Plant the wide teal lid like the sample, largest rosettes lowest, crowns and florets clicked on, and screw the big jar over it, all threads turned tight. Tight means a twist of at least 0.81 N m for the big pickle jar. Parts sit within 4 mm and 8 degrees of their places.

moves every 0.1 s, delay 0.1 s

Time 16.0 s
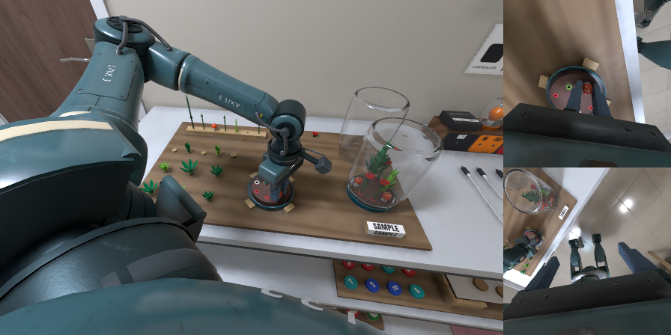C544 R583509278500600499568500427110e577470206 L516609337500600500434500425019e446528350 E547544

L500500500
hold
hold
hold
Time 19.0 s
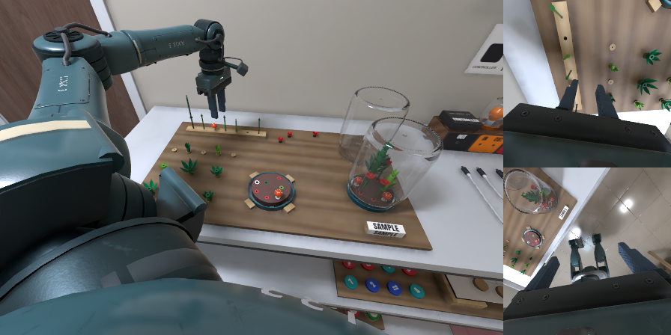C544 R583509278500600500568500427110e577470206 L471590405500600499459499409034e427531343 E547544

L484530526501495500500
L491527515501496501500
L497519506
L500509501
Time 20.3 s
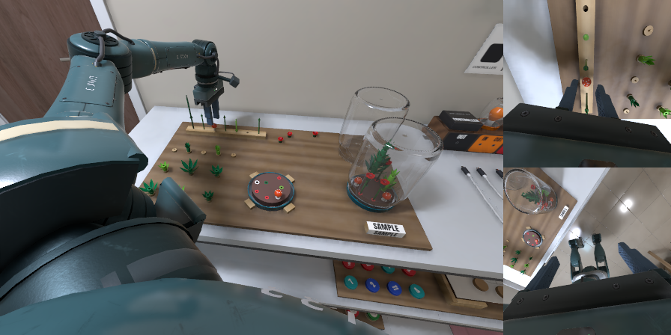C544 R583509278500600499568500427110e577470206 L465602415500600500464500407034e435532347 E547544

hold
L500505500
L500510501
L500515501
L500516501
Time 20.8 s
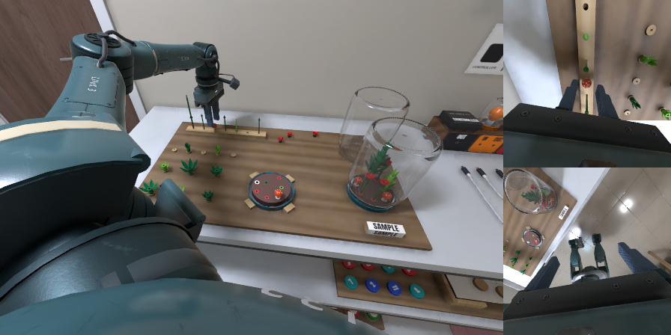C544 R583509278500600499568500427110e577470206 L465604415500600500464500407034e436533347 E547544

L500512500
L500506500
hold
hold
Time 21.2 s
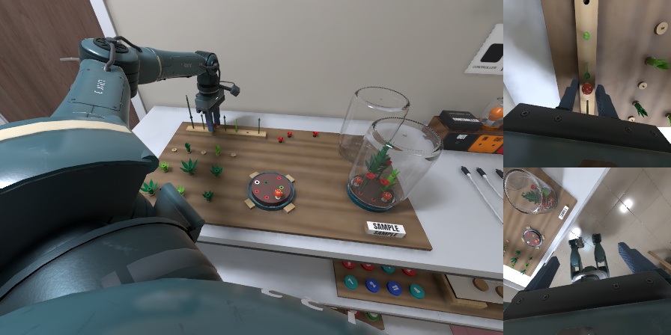C544 R583509278500600499568500427110e577470206 L465609415500600500464500407034e437535348 E547544

L500500500500500500497
hold
L500500500499499500497
hold
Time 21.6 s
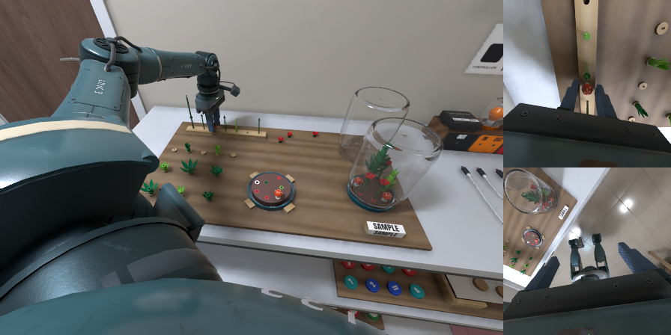C544 R583509278500600499568500427110e577470206 L465609415500600500464500407028e437535348 E547544

L500500500500500500497
hold
L500500500500500500497
hold
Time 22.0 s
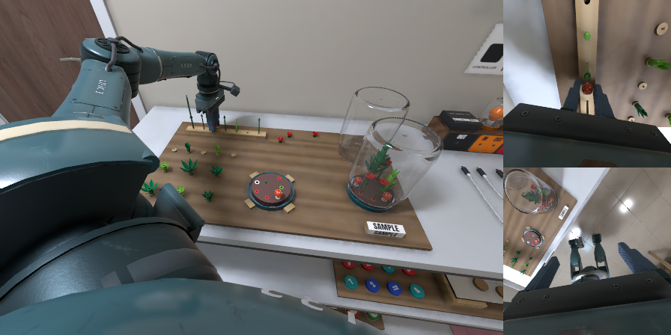C544 R583509278500600499568500427110e577470206 L465609415500600500465500406022e438535348 E547544

L500500500500500500497
hold
L500500500500500500497
hold
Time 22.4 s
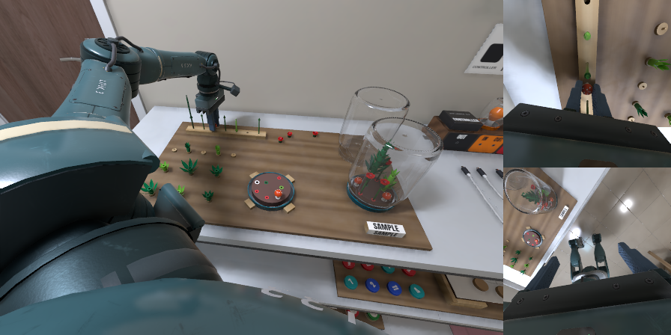C544 R583509278500600499568500427110e577470206 L465609415500600500465500406019e438535348 E547544

L500498500
L500488500
L501476498
L504467493500498500500
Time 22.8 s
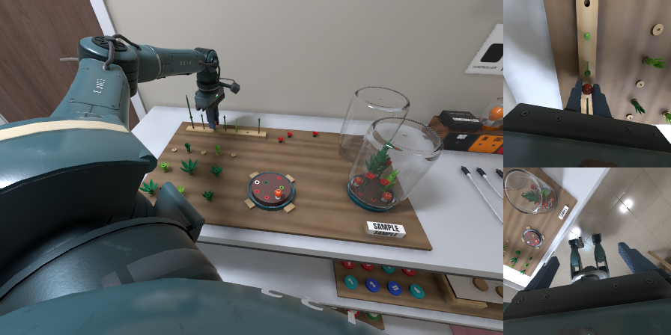C544 R583509278500600499568500427110e577470205 L465606415500600500465500406019e437534347 E547544

L508463486500496500500
L514468475500495500500
L519477467500494500500
L522486462500494500500
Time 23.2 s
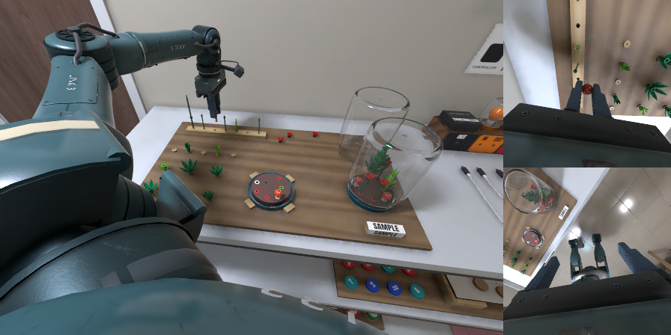C544 R583509278500600499568500427110e577470206 L470592407500600500471500404019e430531344 E547544

L524491460500494500500
L524497459500494500500
L524501459499494500500
L523504459499495499500
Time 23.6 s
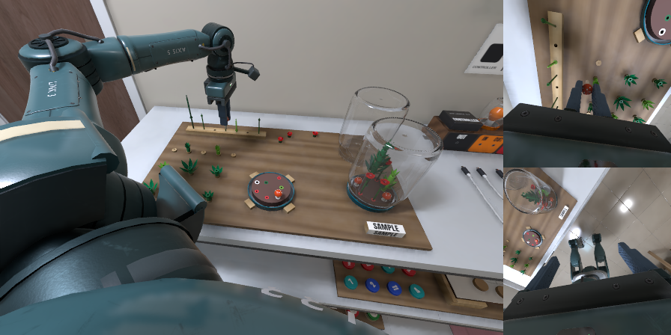C544 R583509278500600499568500427110e577470206 L480588389500600501480501402019e423532341 E547544

L524506459499495499500e498499498
L523508459499494500500e502497501
L523510459499494500500e504496502
L523513460499494500500e506497504
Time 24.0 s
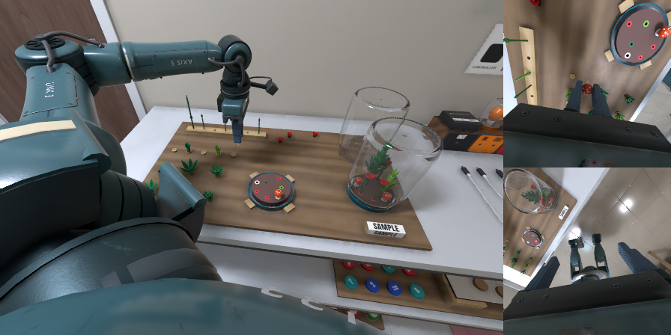C544 R583509278500600499568500427110e577470206 L491591371500600500488500401019e422532340 E547544

L523513462499494500500e510497506
L521516464499494500500e513495507
L518517468500495499500e514500507
L512515477500496499500e510503505
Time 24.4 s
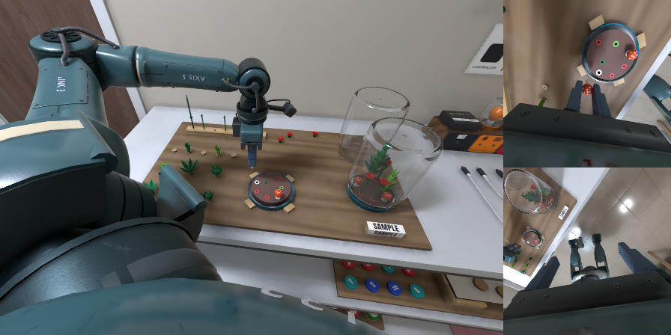C544 R583509278500600499568500427110e577470206 L500598355500600500497500400019e426531342 E547544

L507512488e505502503
L503506496e504503502
Le500501500
hold
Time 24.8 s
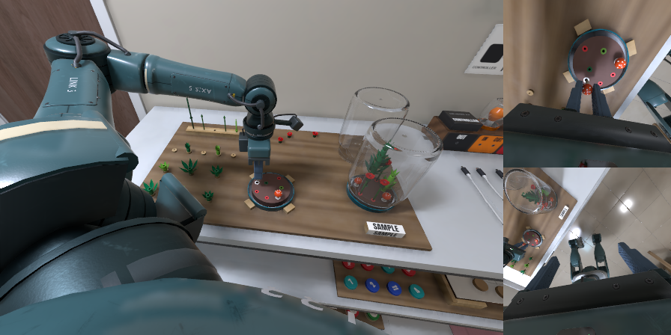C544 R582509278500600499568500427110e577471205 L503602350500600500499500400019e429532344 E547544

L500499500500500500500
L500500500
L499502501
L498504502
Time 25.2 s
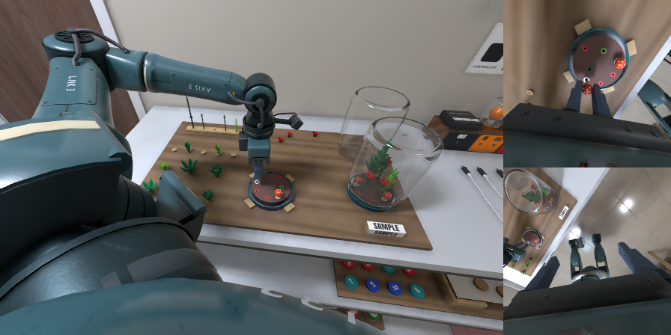C544 R583508278500600500568500427110e577470206 L503602350500600500500500400019e429531344 E547544

L498505502
L500505501
L500505500
L500506500
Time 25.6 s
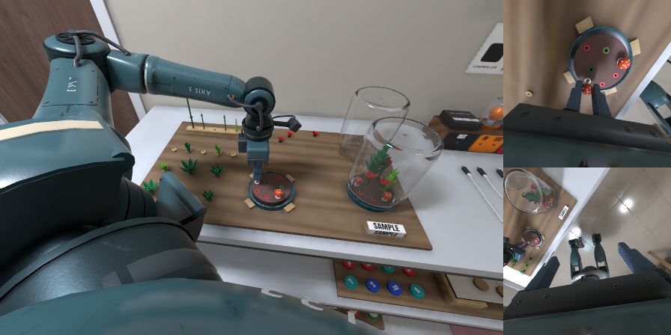C544 R583508278500600499568500427110e577470206 L503604351500600500500500400019e429532344 E547544

L500506500
L500506500
L500505500
L500505500
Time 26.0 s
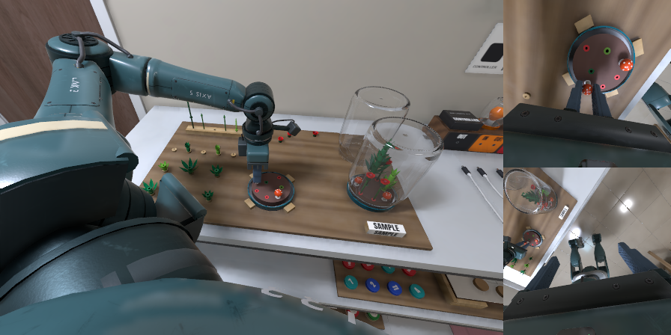C544 R583508278500600499568500427110e577470206 L503606351500600500500500400019e430532344 E547544

L500506500
L500506500
L500505500
L500504500
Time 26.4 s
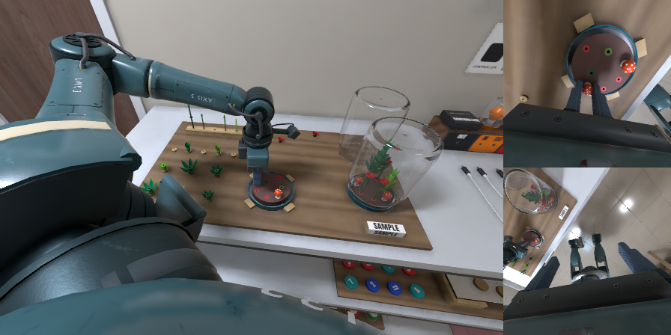C544 R583508278500600499568500427110e577470206 L503608351500600500499500400019e430533345 E547544

hold
hold
L500500500
hold
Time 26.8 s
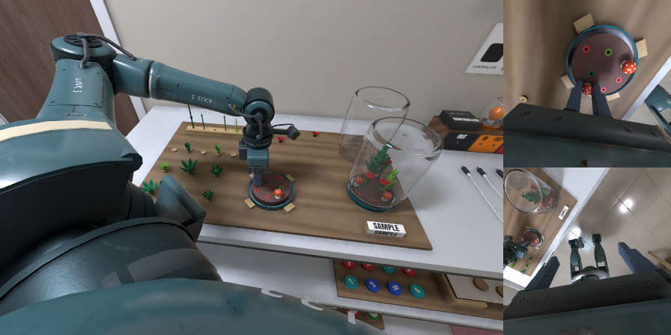C544 R583508278500600499568500427110e577470206 L503609351500600500499500400019e430533345 E547544

hold
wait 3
L500500500500500500509
hold
hold
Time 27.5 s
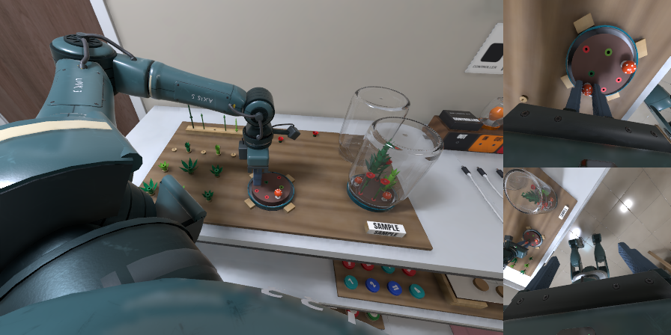C544 R583508278500600499568500427110e577470206 L503609351500600500499500400024e431533345 E547544

hold
L500494500
L500482501
L497475511500498500492
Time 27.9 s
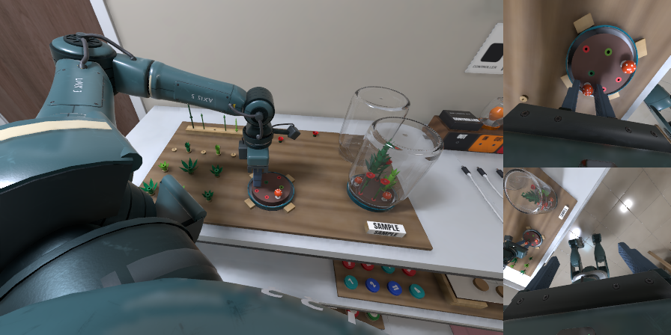C544 R583508278500600499568500427110e577470206 L503608351500600500499500400028e430533344 E547544

L492476526500495500500
L489479539500493500500
L488484544500493500500
L488487546500493500500
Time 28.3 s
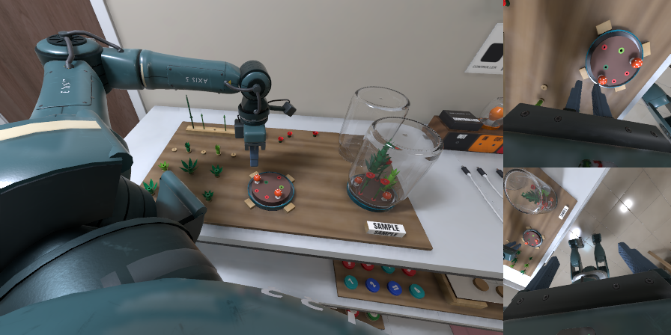C544 R583508278500600499568500427110e577470206 L499596363500600500507500400020e427532343 E547544

L487489547500492501500
L487491547500492501500
L486493548500492500500e510493504
L486495548501492500500e513492505
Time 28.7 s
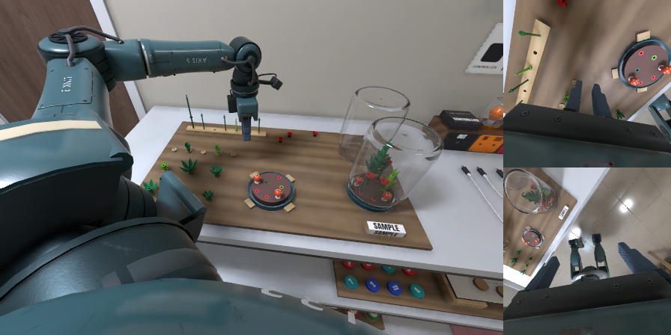C544 R583508278500600500568500427110e577470206 L494592381500600499517499402020e429531344 E547544

L487496548501493500500
L487500546501493500500
L487505544501493500500
L490509535501494501500
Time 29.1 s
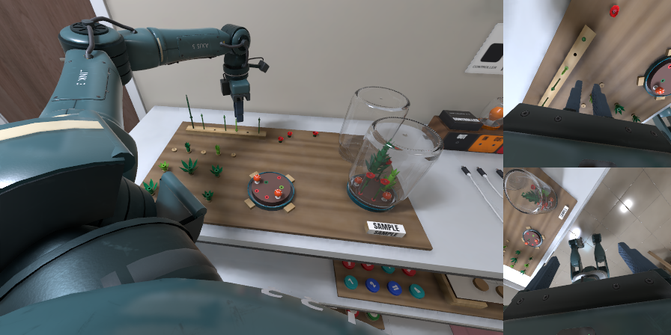C544 R583508278500600500568500427110e577470206 L487591404501600500530499405020e440529348 E547544

L495511521500496501500
L498510510500498500500
L499505503501499500500
hold
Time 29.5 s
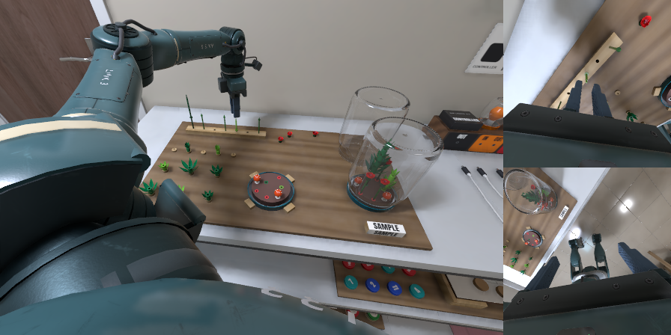C544 R583508278500600500568500427110e577470206 L485595412500600499535499406020e445530349 E547544

hold
hold
L500505500
L501511500
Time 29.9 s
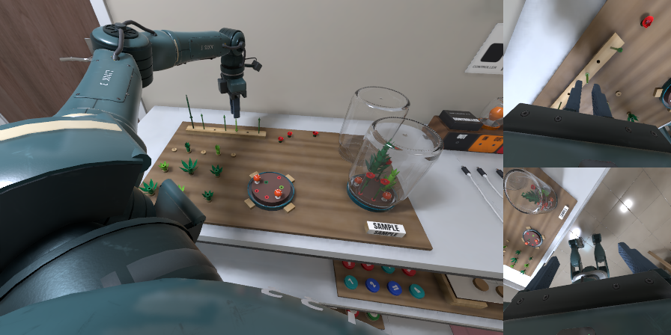C544 R583508278500600499568500427110e577470206 L485595412500600500535500406020e444530349 E547544

L501518500
L500522500
L500516500
L501507500
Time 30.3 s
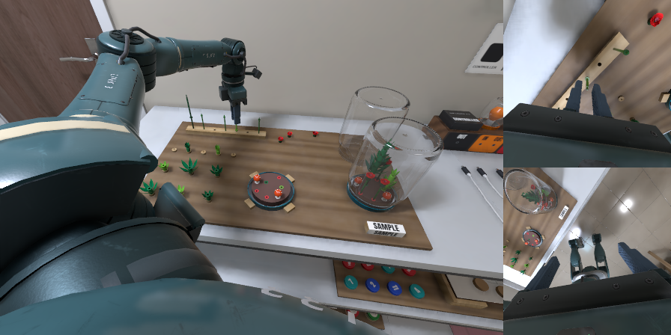C544 R583508278500600499568500427110e577470206 L485602412500600500535500406020e445533350 E547544

L501502500
hold
hold
L500500500500500500497
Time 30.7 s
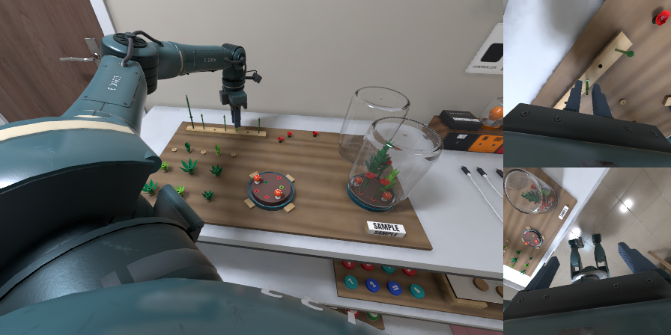C544 R583508278500600499568500427110e577470206 L485604412500600500535500406020e446533350 E547544

hold
L500500500500500500497
hold
L500500500500500500497
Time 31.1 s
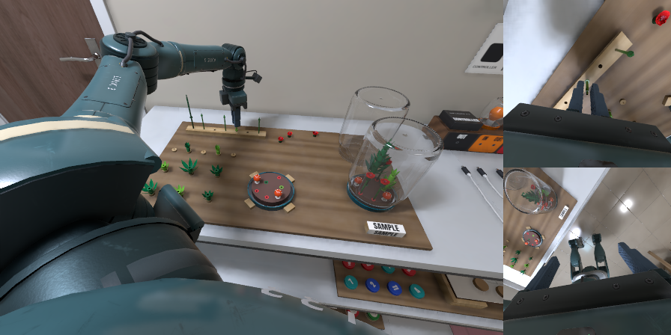C544 R583508278500600499568500427110e577470206 L485604412500600500535500406014e446533350 E547544

hold
L500500500500500500497
hold
L500500500500500500497
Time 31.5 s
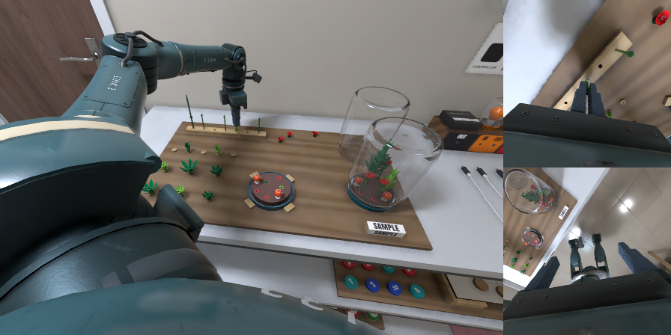C544 R583508278500600499568500427110e577470206 L485604412500600500535500406006e446533350 E547544

hold
L500498500
L500488500
L501477497
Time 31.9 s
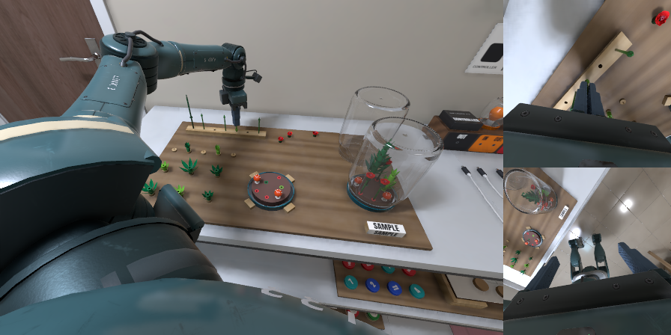C544 R583508278500600499568500427110e577470206 L485603412500600500535500406003e446533350 E547544

L508475483500497500507
L515478469500495500500e482488494
L519485461500494500500
L521491458499493500500
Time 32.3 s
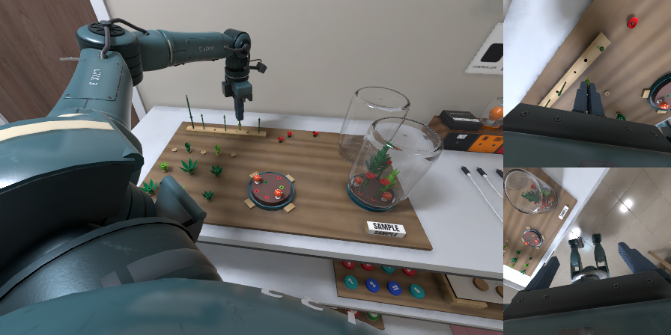C544 R583508278500600499568500427110e577470206 L491593401500600501541501409004e438529348 E547544

L522495456499493500500
L522496456499494500500
L521498457499494500500
L522500456499493500500
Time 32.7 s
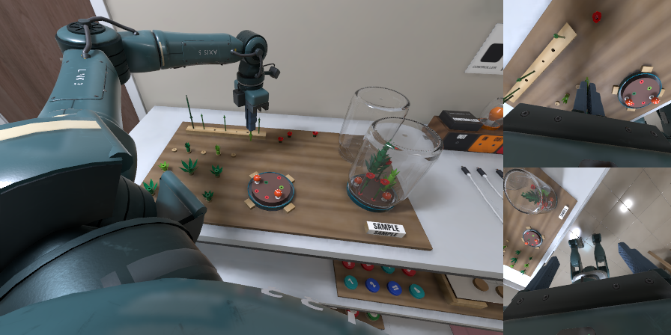C544 R583508278500600499568500427110e577470206 L500591384500600500548500412004e435529346 E547544

L522501456500493500500e502495500
L522502457500493500500e505493501
L521503457499493500500e510495503
L521505458499494500500e513496504
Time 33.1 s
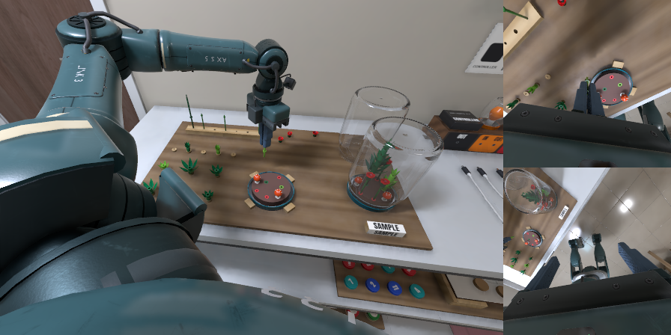C544 R583508278500600499568500427110e577470206 L509591365500600501557501418004e436527346 E547544

L520508460499494499500e516495504
L518510463499494500500e518497505
L513510475500495500500e514499504
L507509487e508499502
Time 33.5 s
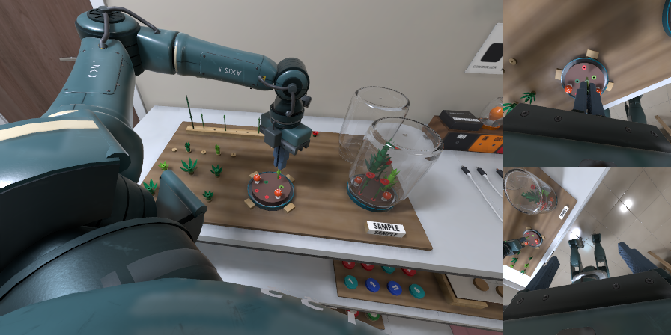C544 R582508278500600499568500427110e577471206 L518595348499600500564500423004e443525348 E547544

L503505494
hold
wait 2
L500501500
L501501499
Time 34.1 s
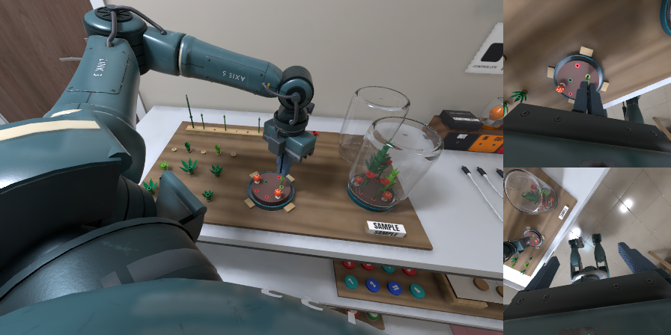C544 R583508278500600499568500427110e577470206 L519597346500600500565500424004e446524349 E547544

L501502499
L501504499
L500505500
L500505500
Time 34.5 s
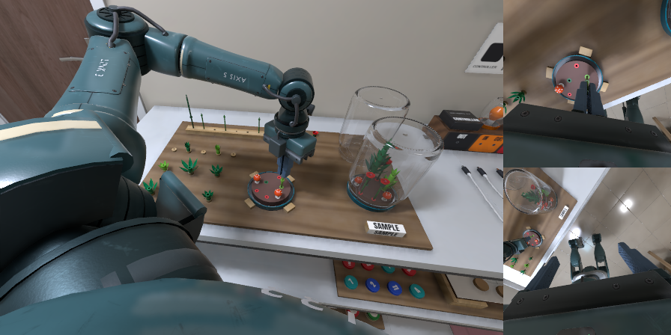C544 R583508278500600499568500427110e577470206 L519598346500600500565500424004e446525349 E547544

L500506500
L500506500
L500506500
L500505500
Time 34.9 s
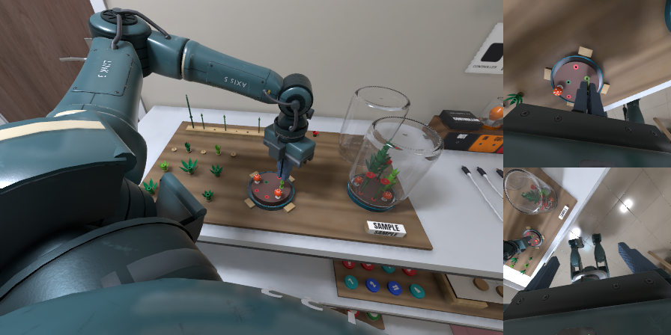C544 R583508278500600499568500427110e577470206 L519600346500600500565500424004e447526349 E547544

L500505500
L500505500
L500506500
L500505500
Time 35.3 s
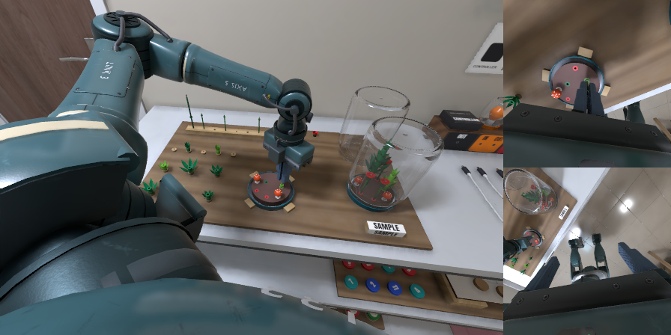C544 R583508278500600499568500427110e577470206 L519603346500600500565500424004e447526350 E547544

L500500500
hold
hold
hold
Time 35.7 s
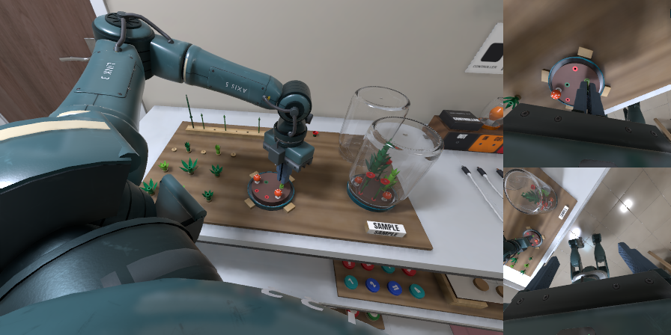C544 R583508278500600499568500427110e577470206 L519603346500600500565500424004e447526350 E547544

hold
hold
L500500500500500500512
hold
hold
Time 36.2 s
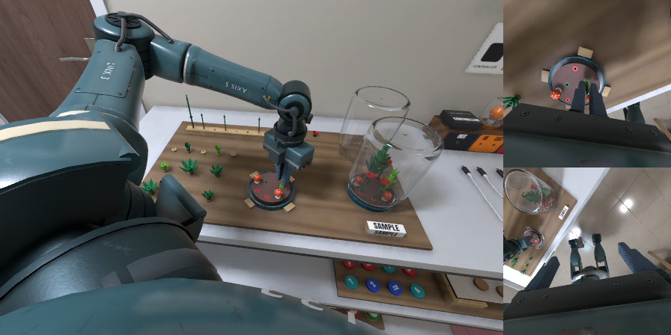C544 R583508278500600499568500427110e577470206 L519603346500600500565500424013e447527350 E547544

hold
L500499500
L500488500
L498474500500499500534
L486473499
